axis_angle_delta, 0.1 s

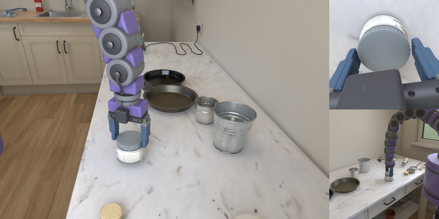R 506 84 70, 0 0 -100, -93 38 0, 85. Base. Camera 561 -482 487, 7 87 -49, 100 -6 3

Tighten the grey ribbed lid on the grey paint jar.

position: 0.0 0.0 1.1
base: 0.0 0.0 0.0
